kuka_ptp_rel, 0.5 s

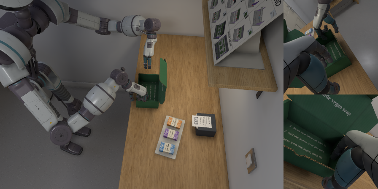R joints 52 23 -56 108 17 -89 50, 649 28 920, -2 -4 -100, 99 13 -2, 37, tips 21 19 154, 21 98 155, 8 55 93. L joints 40 39 -12 99 77 -95 -52, 631 296 997, 1 1 -100, -21 98 1, 60, tips 21 -19 153, 30 -101 156, 6 -97 155. Torso joints 546. Base. Camera 916 -830 2220, -16 56 -81, 96 28 0

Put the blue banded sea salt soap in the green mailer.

R: PTP_REL {A1 1.83, A2 4.78, A3 6.40, A4 3.96, A5 12.13, A6 4.49, A7 -6.97}
R: GRIP(36.7)
R: SET_index({index_x 1.1, index_y -0.8, index_z 0.2})
R: SET_middle({middle_x 0.5, middle_y 0.3, middle_z 0.2})
L: PTP_REL {A1 -0.36, A2 0.32, A3 0.24, A4 0.34, A5 0.30, A6 -0.14, A7 0.14}
L: GRIP(58.6)
SET_torso({t1 1.1})
